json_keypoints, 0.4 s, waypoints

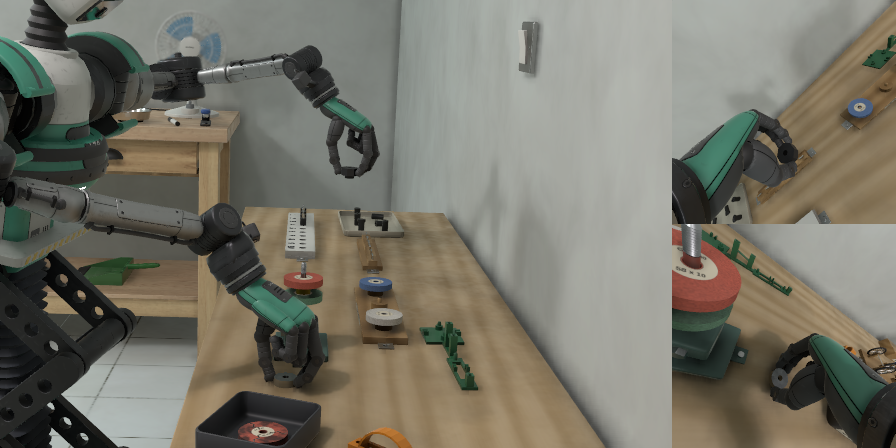R 509 -251 805, 0 0 -100, 100 -9 0, 27, tips 15 22 125, 23 64 126, 6 65 126, -10 40 66, -21 39 60. L 508 340 997, 0 0 -100, -100 1 0, 26, tips 15 -24 124, 24 -65 125, 7 -66 126, -10 -43 56, -22 -42 51. Base. Camera 733 -1433 1282, -14 97 -22, 99 15 4
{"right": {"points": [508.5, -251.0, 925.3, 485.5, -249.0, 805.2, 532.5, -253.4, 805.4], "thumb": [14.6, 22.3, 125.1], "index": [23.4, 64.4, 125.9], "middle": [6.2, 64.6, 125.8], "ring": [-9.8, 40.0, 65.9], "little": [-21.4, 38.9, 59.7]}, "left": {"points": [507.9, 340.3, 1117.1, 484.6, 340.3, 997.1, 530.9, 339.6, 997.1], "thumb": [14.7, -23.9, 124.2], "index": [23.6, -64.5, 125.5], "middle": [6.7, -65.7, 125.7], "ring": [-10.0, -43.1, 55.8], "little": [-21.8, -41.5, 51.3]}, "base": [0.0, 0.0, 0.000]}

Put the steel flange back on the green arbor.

{"right": {"points": [508.6, -252.1, 921.8, 494.9, -251.2, 801.7, 523.8, -253.9, 801.9], "thumb": [17.7, 50.3, 116.6], "index": [21.7, 52.5, 122.7], "middle": [6.2, 52.5, 121.5], "ring": [-9.8, 40.0, 62.9], "little": [-20.4, 38.9, 56.7]}, "left": {"points": [508.7, 339.9, 1116.9, 492.9, 339.8, 997.0, 524.1, 339.4, 996.9], "thumb": [16.6, -42.9, 119.1], "index": [22.7, -55.9, 122.6], "middle": [6.6, -55.4, 121.7], "ring": [-10.3, -42.5, 55.7], "little": [-21.3, -41.1, 51.7]}, "base": [-0.1, 0.1, 0.000]}
